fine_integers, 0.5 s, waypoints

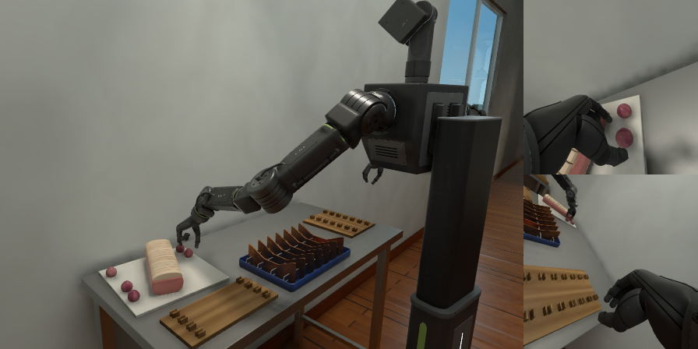R 437 -369 191, 18 19 -97, 68 68 26, 15, tips 13 26 105, 18 54 105, 4 53 105, -11 54 102, -24 55 91. L 546 482 60, -1 0 -100, -77 -64 1, 30, tips 12 -10 105, 13 -69 105, 5 -37 62, -8 -34 55, -18 -33 50. Base. Camera -502 958 572, 78 -59 -23, -60 -80 2
43716,-36947,19104,11543,27953,3688,1531,1319,2550,10456,1774,5353,10483,360,5330,10504,-1101,5404,10223,-2369,5525,9127,54586,48223,5977,28408,-13312,-98,2988,1222,-1024,10467,1267,-6893,10509,515,-3651,6216,-835,-3382,5532,-1815,-3262,4998,0,0,0

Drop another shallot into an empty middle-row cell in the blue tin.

43683,-37018,19091,11407,27985,3678,1522,1317,2531,10459,1775,5348,10485,362,5335,10502,-1100,5420,10229,-2362,5531,9124,54679,48221,3248,28345,-13530,-103,3024,1227,-1211,10467,1271,-6833,10587,515,-3661,6171,-838,-3402,5497,-1796,-3257,5002,-27,41,2
